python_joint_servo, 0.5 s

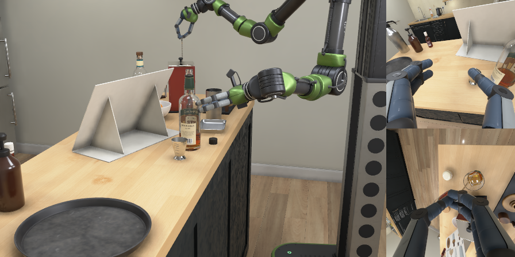R joints 34 38 82 35 -64 147, 718 -540 1253, 43 1 -90, -90 -2 -43, 0, tips 0 -4 144, 12 3 146, -12 3 146. L joints 51 0 103 67 -99 11, 522 448 1129, 94 0 -33, -9 -96 -26, 68, tips 0 43 145, 12 -42 147, -12 -42 146. Torso joints 814. Base. Camera 414 1875 1491, 10 -95 -29, -100 -10 -1
right.servo_j([0.591, 0.668, 1.432, 0.615, -1.125, 2.563])
right.gripper.move(0.000)
right.move_thumb(0.000, -0.004, 0.144)
right.move_index(0.012, 0.003, 0.146)
right.move_middle(-0.012, 0.003, 0.146)
left.servo_j([0.896, -0.003, 1.798, 1.161, -1.727, 0.195])
left.gripper.move(0.068)
left.move_thumb(0.000, 0.043, 0.145)
left.move_index(0.012, -0.042, 0.147)
left.move_middle(-0.012, -0.042, 0.146)
torso.move(0.814)
base.move(0.000, 0.000, 0.000)

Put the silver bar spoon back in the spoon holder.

right.servo_j([0.599, 0.658, 1.451, 0.619, -1.138, 2.562])
right.move_thumb(0.000, 0.001, 0.142)
right.move_index(0.012, -0.001, 0.144)
right.move_middle(-0.012, -0.002, 0.144)
left.move_index(0.012, -0.043, 0.147)
left.move_middle(-0.012, -0.041, 0.146)
